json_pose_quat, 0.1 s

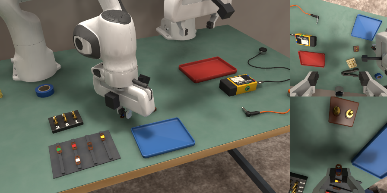R 537 -216 48, 0 0 -100, 94 33 0, 12. L 571 6 266, 0 0 -100, 0 -100 0, 80. Camera 1119 -487 529, -72 42 -56, 52 85 -2
{"right": {"position": [0.537, -0.216, 0.048], "rotation": [0.001, 0.579, 0.816, 0.001], "gripper": 0.012}, "left": {"position": [0.571, 0.006, 0.266], "rotation": [0.000, 1.000, -0.001, 0.000], "gripper": 0.080}}

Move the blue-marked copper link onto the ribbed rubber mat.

{"right": {"position": [0.558, -0.244, 0.054], "rotation": [-0.001, 0.651, 0.759, 0.004], "gripper": 0.011}}
